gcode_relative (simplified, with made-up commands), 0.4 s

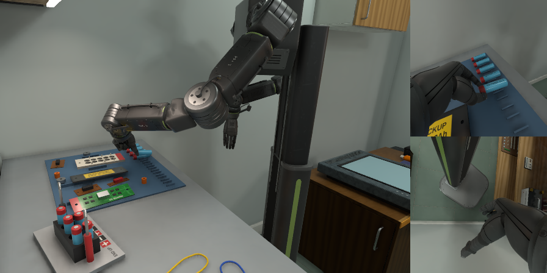R 87 -250 864, -5 -60 -80, 10 79 -60, 81, tips 13 -10 103, 18 89 104, 3 90 105, -11 90 102, -24 88 86. L 487 83 920, -38 -22 -90, -52 86 1, 6, tips 12 -26 104, 13 -52 105, 5 -37 57, -8 -34 51, -18 -34 46. Base. Camera 298 1018 1285, -6 -95 -31, -100 5 3

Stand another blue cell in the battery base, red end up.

T1 G91 G1 X0.0 Y0.3 Z0.1
T2 G91 G1 X11.4 Y67.8 Z38.3 A7.9 B-12.7 C2.6 S0.0
T2 M100 (middle) 0.1 -0.1 -1.4
T2 M100 (ring) 0.1 0.0 -2.0
T2 M100 (little) -0.1 -0.5 -1.1
